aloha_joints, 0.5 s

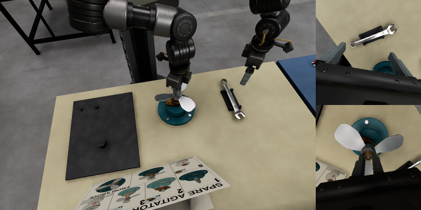R joints 105 4 -112 88 -70 16 137, 536 -53 145, 0 0 -100, -60 80 0, 18. L joints 118 15 -139 84 -52 30 -164, 606 225 178, 0 0 -100, 62 -78 0, 110. Torso joints 754. Camera 908 -285 732, -50 19 -85, 43 90 -5
[2.057, 0.265, -2.425, 1.470, -0.901, 0.532, -2.858, 1.00, 1.832, 0.076, -1.953, 1.536, -1.220, 0.272, 2.388, 0.17, 0.754]

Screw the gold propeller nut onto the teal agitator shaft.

[2.057, 0.264, -2.425, 1.469, -0.901, 0.533, -2.859, 1.00, 1.801, 0.085, -1.899, 1.521, -1.275, 0.245, 2.689, 0.26, 0.754]
